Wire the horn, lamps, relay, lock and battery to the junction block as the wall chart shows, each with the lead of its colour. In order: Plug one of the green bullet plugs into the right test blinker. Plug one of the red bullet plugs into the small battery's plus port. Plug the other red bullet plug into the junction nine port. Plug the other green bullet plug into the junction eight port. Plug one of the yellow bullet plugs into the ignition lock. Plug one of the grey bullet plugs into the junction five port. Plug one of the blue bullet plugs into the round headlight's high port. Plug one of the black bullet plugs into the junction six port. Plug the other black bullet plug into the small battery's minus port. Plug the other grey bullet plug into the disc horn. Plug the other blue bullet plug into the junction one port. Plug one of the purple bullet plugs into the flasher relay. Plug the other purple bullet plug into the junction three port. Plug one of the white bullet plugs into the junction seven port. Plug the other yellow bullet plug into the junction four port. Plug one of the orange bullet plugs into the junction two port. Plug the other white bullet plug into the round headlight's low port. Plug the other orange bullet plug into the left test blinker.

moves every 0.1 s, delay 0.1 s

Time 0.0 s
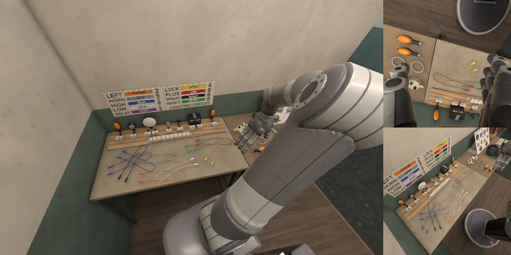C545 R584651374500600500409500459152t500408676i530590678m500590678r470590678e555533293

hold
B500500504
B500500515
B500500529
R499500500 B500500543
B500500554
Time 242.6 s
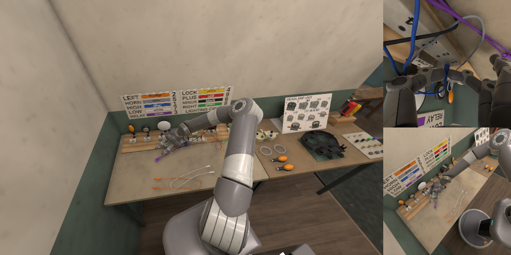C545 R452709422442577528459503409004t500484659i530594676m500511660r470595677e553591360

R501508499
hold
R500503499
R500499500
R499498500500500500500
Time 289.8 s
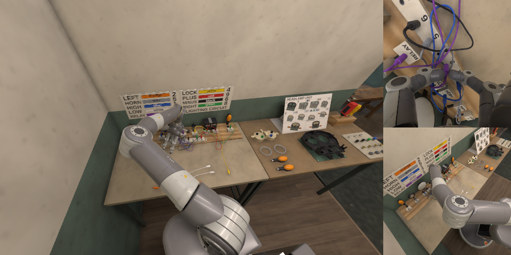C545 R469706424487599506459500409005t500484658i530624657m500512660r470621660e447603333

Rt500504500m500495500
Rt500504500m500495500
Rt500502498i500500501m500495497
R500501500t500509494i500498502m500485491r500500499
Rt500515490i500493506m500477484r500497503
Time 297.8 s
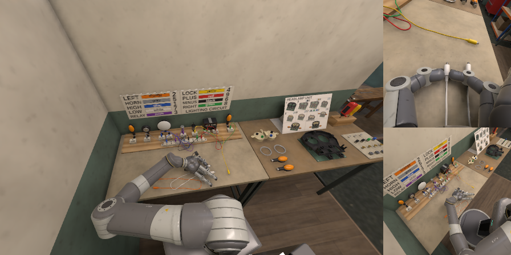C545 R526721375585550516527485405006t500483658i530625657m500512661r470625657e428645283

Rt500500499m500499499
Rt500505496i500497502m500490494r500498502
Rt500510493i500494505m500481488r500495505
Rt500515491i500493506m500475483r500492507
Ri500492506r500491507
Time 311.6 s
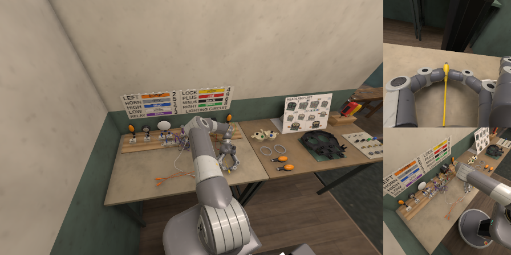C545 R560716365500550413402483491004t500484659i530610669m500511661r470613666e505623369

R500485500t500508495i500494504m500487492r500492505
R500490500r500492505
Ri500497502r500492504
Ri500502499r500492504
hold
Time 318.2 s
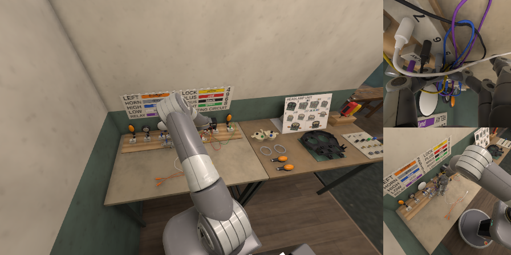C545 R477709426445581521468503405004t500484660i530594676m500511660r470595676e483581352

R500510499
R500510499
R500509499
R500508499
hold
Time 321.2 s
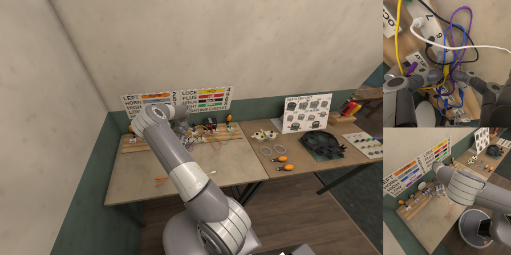C545 R477706426487599505468500405016t500479658i530625657m500519660r470625657e462586341

hold
hold
hold
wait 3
R499500501
Rt500504500m500495500
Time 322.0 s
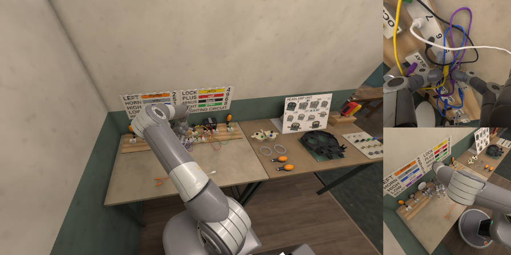C545 R477706426487599505468500405016t500479658i530625657m500519660r470625657e462586341

R500500501t500505500
Rm500495500
Rt500504500m500495500
Rt500503500m500495500
Rt500504500m500495500
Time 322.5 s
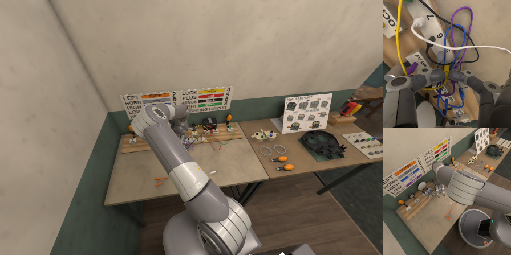C545 R477706426487599505468500405005t500484658i530625657m500512660r470625657e462587342

Rt500504500m500494500
Rt500504500m500494500
Rt500502498m500495497r500500501
R500502499t500509494i500494505m500485490r500495505
R500504499t500515490i500493506m500476483r500493506
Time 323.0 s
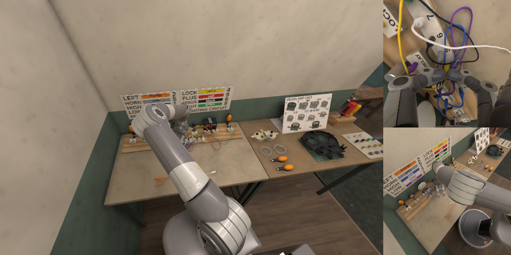C545 R477706426487599505468500405000t500486659i530624657m500509661r470625656e462587342

R501505499t500517489i500493506m500474481r500491508
R501508498i500492506r500491507
R501510497i500492506r500492506
R500510497i500492506r500492506
R500511498i500492505r500493505
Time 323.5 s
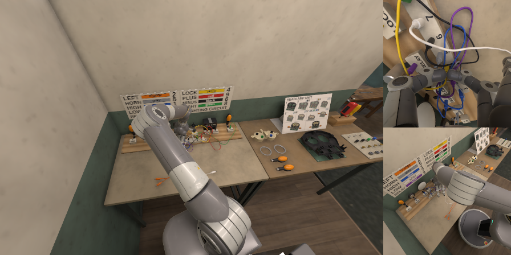C545 R477707426486599505468501405000t500487658i530613666m500509661r470612667e462587342

R500514498i500492505
R500515498i500492505r500498501
Ri500492505
R500515498
R500514498i500497501r500497501
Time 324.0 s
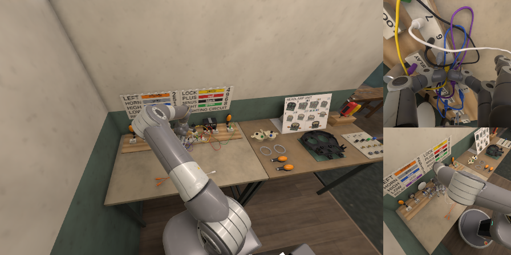C545 R477707427486599506468501405000t500487657i530601674m500510660r470607671e462587343

R500509499
R500505499i500499500r500495503
R499504499i500497501r500494503
hold
Ri500496502
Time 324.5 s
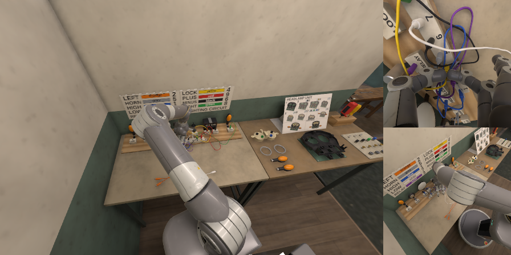C545 R477707426486599505468501405000t500487658i530597675m500510661r470601674e462587342

Rr500496501
R500500500500500500500
Rr500497501
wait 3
Rt500512491i500506497m500479485r500505498
Rt500503496i500517491m500493493r500516492
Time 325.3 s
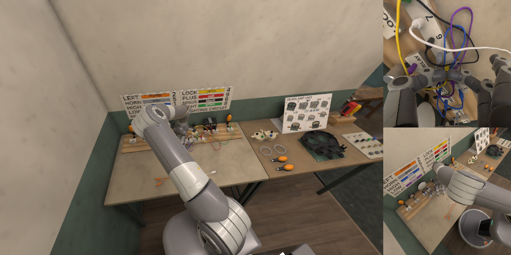C545 R477707426486599505468501405000t500487658i530594677m500509661r470595676e462587342

Rt500494500i500523486m500507498r500522487
Rt500492501m500510499r500517490
R500500501t500491501i500514490m500511501r500515488
Rt500495500i500510492m500506501r500510491
Ri500507494r500507494
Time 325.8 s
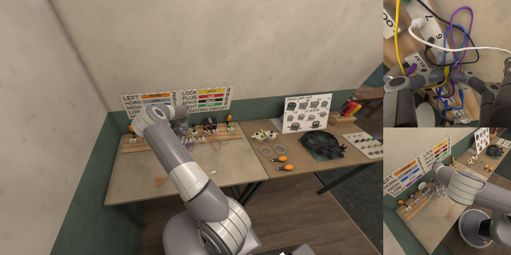C545 R477707426486599505468501405013t500481658i530618663m500517660r470618663e462587342

hold
R501497499t500499500
R502493498
R505482500499501500500
R506471503498503500500
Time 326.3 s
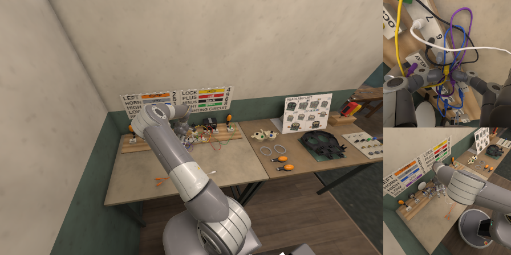C545 R478706425486599505468501405017t500479657i530625657m500519660r470625657e462586341

R503469492495512504500
R498476475490522508500t500501500
R492490463486528510500
R488503457483531510500
R486511454481531509500
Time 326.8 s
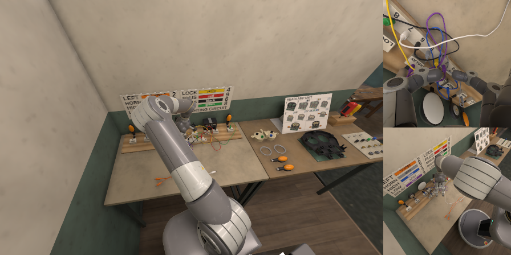C545 R477693416477597498441484421017t500479658i530625657m500519660r470625657e467574338

R485512453480531508500
R486512453478530507500
R486512454477529506500
R486513454476528505500e507500506
R486512454475528504500e507503507
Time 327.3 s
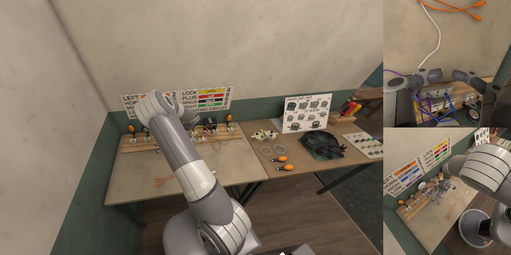C545 R469699390457588482414454479016t500479658i530625657m500519660r470625657e471569337

R485512454474527504500
R485512454473525503500
R486513454472524501500
R486514454471522501500
R486514458473519500500
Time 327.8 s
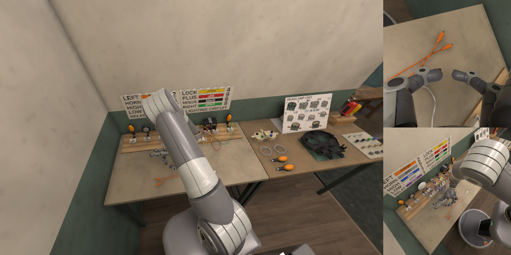C545 R460705364440573468423457546016t500479658i530625657m500519660r470625657e476571342

R488514465477515500500
R491513476484511500500
R494511486490506500500e499514508
R496506493495502500500
hold
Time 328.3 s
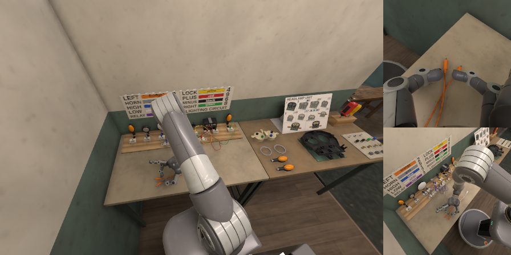C545 R454712348430560460439480577016t500479658i530625657m500519660r470625657e478579349

R500500500500500500500
hold
R500501500
R496504499
R491507497
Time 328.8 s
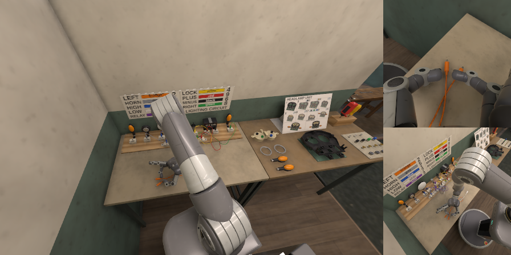C545 R453713347430559459439481577016t500479658i530625657m500519660r470625657e478579349

R488511496
R488514495
R492513496
R497509498
R499506500
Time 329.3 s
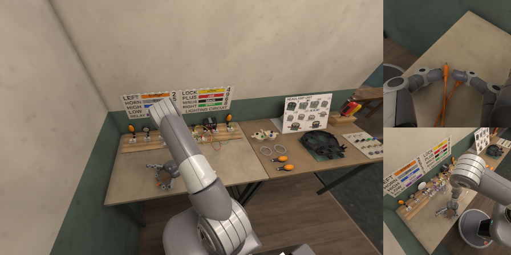C545 R448719345430559459439482577016t500479658i530625657m500519660r470625657e475584350

R500505500t500502500m500498500
R500504500t500504500m500495500
hold
Rt500504501m500495500
Rm500495500
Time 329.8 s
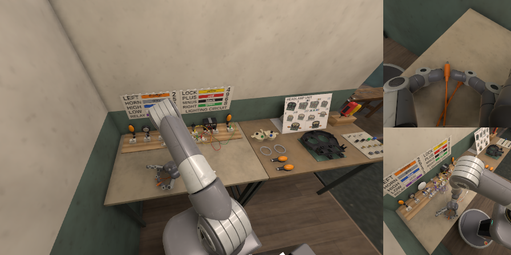C545 R448720345431559459439483577011t500482657i530625657m500515660r470625657e474586350

Rt500504500m500495500
Rt500505500m500495500
Rt500502500m500499500
Rt500504497i500498502m500492495r500498502
Rt500510493i500493506m500483489r500494505
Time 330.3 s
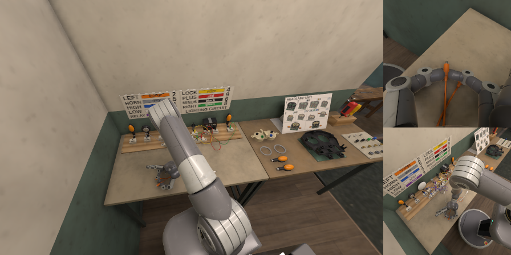C545 R448720345431560459439483577005t500484659i530625657m500512661r470625657e474586350

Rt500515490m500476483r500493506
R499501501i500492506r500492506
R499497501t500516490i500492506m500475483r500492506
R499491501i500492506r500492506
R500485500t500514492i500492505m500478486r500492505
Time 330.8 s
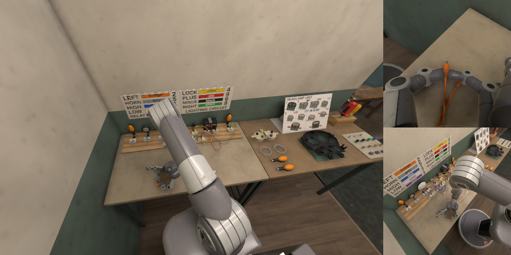C545 R448720345431560459439482577004t500483658i530615664m500511660r470615664e475585350

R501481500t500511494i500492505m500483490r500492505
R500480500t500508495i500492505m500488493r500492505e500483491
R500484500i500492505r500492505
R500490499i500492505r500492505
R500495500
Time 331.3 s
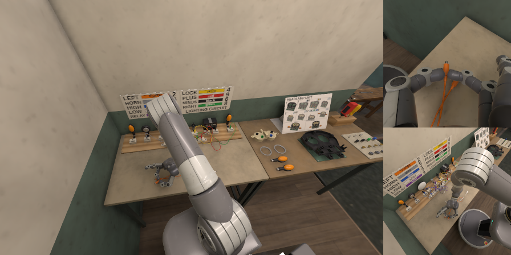C545 R448711345430559460439481577004t500483659i530604672m500511661r470604672e476577346

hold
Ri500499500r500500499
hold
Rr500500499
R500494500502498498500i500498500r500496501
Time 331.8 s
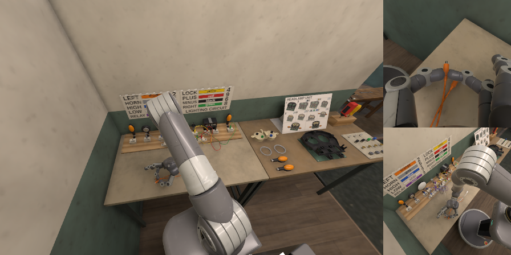C545 R448710345430559459439481577004t500483659i530598675m500511661r470598675e476576345

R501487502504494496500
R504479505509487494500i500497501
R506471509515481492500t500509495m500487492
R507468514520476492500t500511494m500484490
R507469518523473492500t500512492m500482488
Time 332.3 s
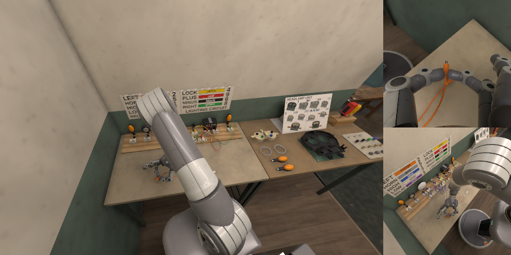C545 R450701347444571457425477562004t500483659i530595676m500511661r470595676e472565334

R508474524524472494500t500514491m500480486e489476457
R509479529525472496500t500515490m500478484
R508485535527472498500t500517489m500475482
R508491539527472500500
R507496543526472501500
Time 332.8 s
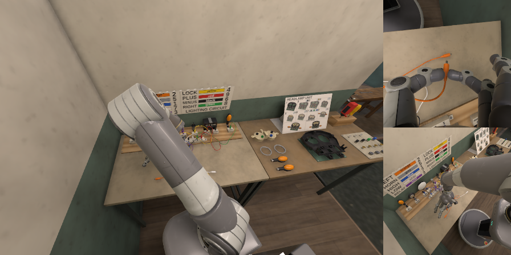C545 R455688362469592474405469502004t500483659i530594676m500511660r470594676e468552314

R507500547525473502500
R506504548524475504500
R506507547522477505500e510504520
R506508547521478505500e513506525
R505509547520479506500
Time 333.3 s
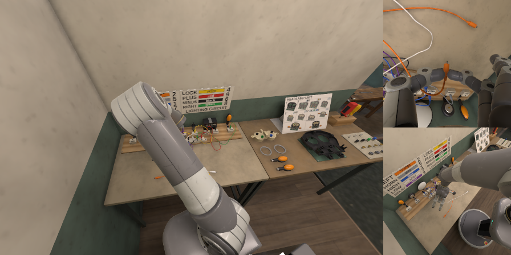C545 R458689388469595502421476444004t500483659i530594676m500511660r470594676e470552317

R504512547520480507500
R504514548520480508500
R505516546518480509500
R504517540516483509500
R503517530512487508500
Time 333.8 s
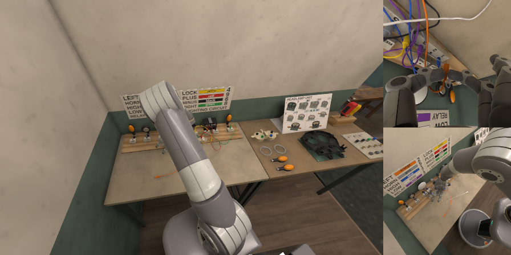C545 R460695414452586519453493412004t500483659i530594676m500511660r470594676e479562336

R502515517508491506500
R502511508505495504500
R501506503
Rm500475483
Rt500514492i500498501m500480488r500498501
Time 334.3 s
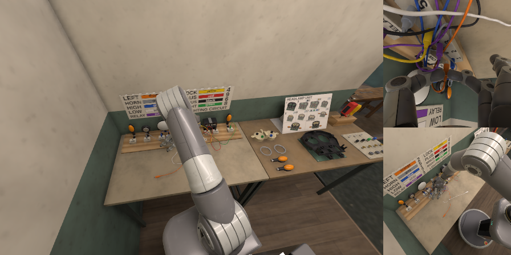C545 R461702423442578522467502406004t500483659i530594676m500511660r470594676e484571347

Rt500511494i500496502m500485492r500496502
R501501499501500500500t500510495i500498501m500487493r500498502
R501504497503499500500t500510494r500500501
R501507496504499499500i500502499m500486492r500501499
R501508497
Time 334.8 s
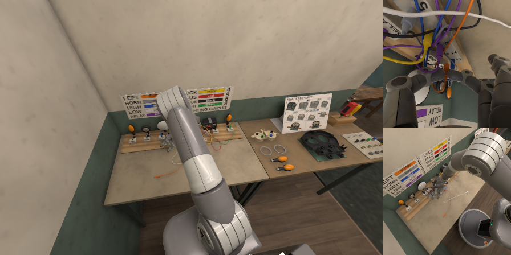C545 R461703423442578523467504406004t500484660i530592677m500511661r470593677e484571347

R500508499t500511493i500502499m500484490r500502499
R500507500t500510494m500486492r500502500
R500506500r500501500
R500504501
R499502502
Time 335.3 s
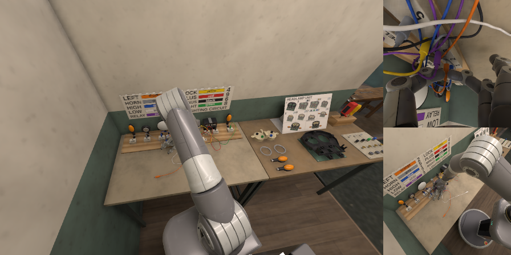C545 R461707422442578525468506406004t500484660i530594676m500511661r470595676e483574348

R497501504
R496500506e496505501
R496500507
R497500507
R499499504
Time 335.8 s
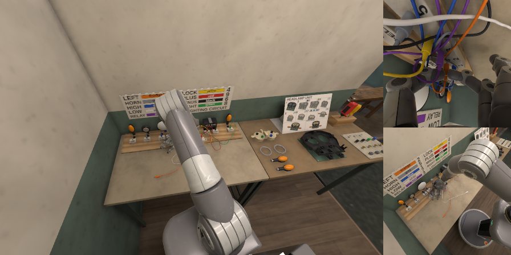C545 R460707424442578524468506406004t500484660i530594676m500511661r470594677e482576349

R500499500
R502499496
R503499494
R504499494
R503500495
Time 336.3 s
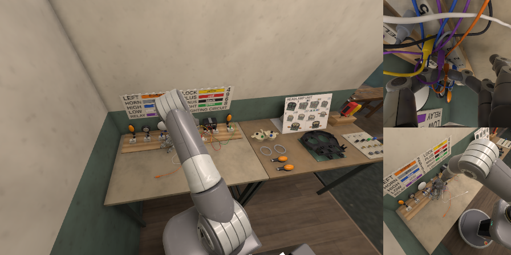C545 R460707424442578525467506406004t500484660i530594676m500511661r470594677e483575349

hold
hold
R500500498499500500500
R500500496498500500500
R499500495498500500500
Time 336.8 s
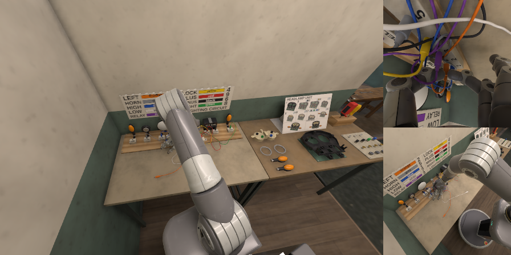C545 R461707422442578524467505406004t500484660i530594676m500511661r470594677e483574348

R499500494
R499500494
R499500496
hold
hold
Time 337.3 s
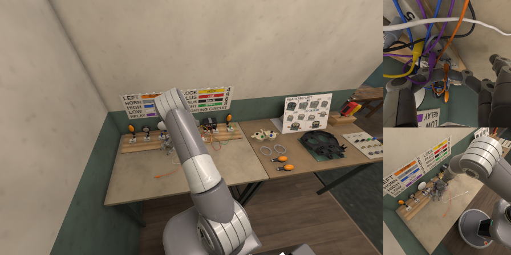C545 R460707420442578523467504406004t500484660i530594676m500511661r470594677e482573348

R501500503
R502500507
R502499508
R501499506
hold
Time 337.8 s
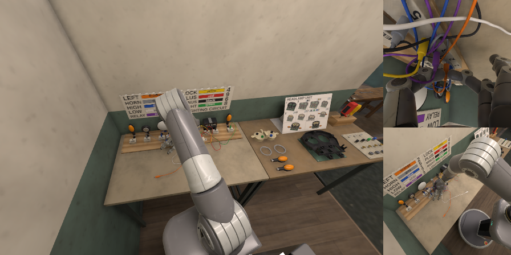C545 R461707422442578523467504406004t500484660i530594676m500511661r470594677e483574348

R500500501
hold
hold
R500501500
R500503500
R500503500
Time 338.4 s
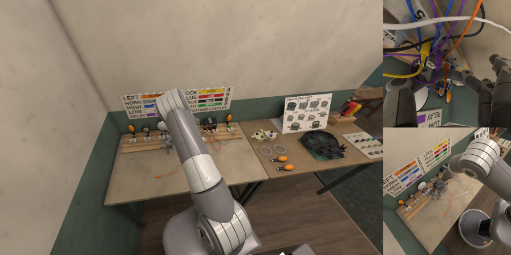C545 R461707423442578523467504406004t500484660i530594676m500511661r470594677e483575349

R501502500
R501502500t500511493m500484490r500501500
R500503500t500513492m500481488
R500504500t500515491m500479487
R500505500t500516490m500477485
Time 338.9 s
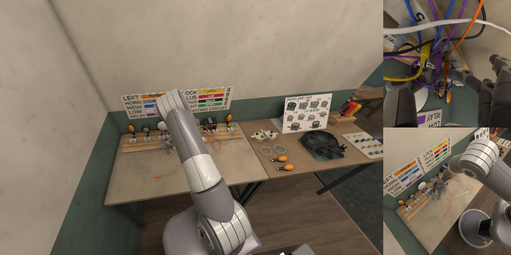C545 R461708423442578523467504406004t500484660i530594676m500511661r470595676e483575349

R500507500t500517489m500475483
R500508500t500518488m500474482
R500509499
R500510499
R499510499
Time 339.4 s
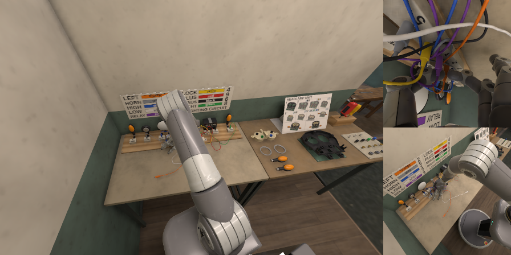C545 R461709424442578523468504406004t500483660i530594676m500511660r470595677e483576350

R499510499
hold
R499507499
R499503499
R499499499
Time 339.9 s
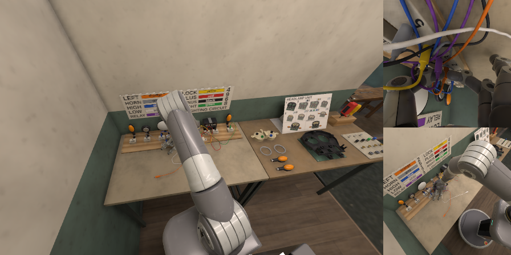C545 R461710423442578524467504406003t500483660i530594676m500510659r470595677e483577351

hold
hold
hold
hold
hold
R499499499
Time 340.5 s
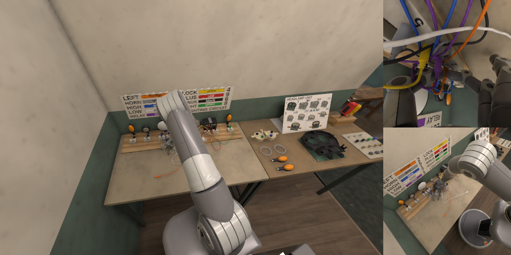C545 R461710423442578523467504406003t500483661i530594676m500509660r470595677e483577350

hold
hold
Rt500519487i500501500
Rt500514490i500509496m500483489r500507496
Rt500504494i500517491m500497496r500520488
Rt500497497i500521487m500508500r500520488
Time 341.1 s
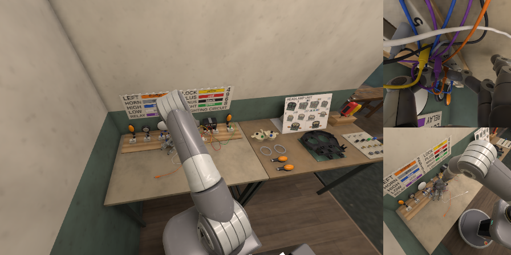C545 R461710423442578523467504406003t500483661i530599675m500509660r470598675e483577350

Rt500496497i500519488m500510500r500516490
Rt500495499i500515488m500510501r500514490
Ri500510492m500505501r500510492
Rt500497500
R500500500499500499500m500499500
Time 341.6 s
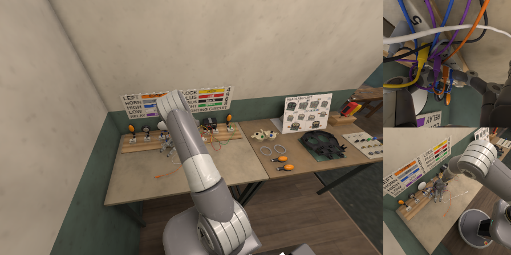C545 R460710423442578523468504405017t500479657i530624658m500519660r470623659e483576350

R500498500497500494500t500499500
R499496501495500487500
R498495501494500484500
R498494501493500484500t500501501
R499495501493500483500
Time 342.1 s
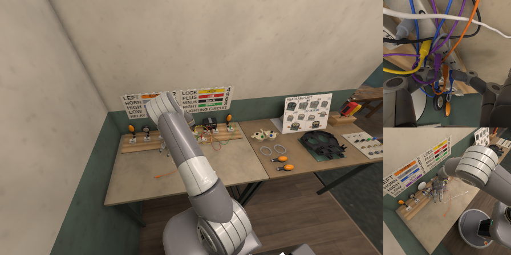C545 R461708423458589516468502405018t500478657i530625657m500519660r470624657e476576345

R499495501494500483500
R497495501494501483500t500501500
R498495501494501484500
R500498501496500490500
hold
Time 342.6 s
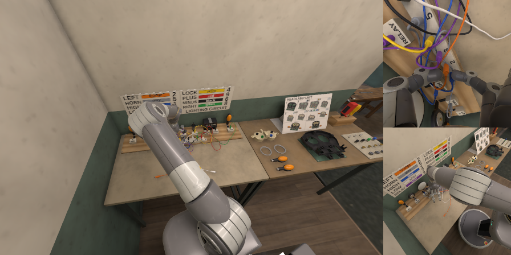C545 R460706423485599505468500405017t500479658i530625657m500519660r470624657e463581338

R500500500500500499500
hold
hold
hold
R499500500t500504500m500496500
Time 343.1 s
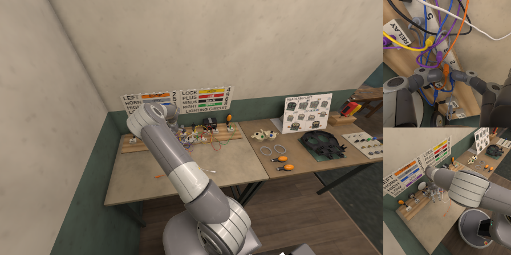C545 R460706423487599505468500405016t500479658i530625657m500519660r470624657e461582338

Rt500505500m500495500
Rm500495500
Rt500504500m500495500
Rt500504500m500495500
Rt500504500m500495500
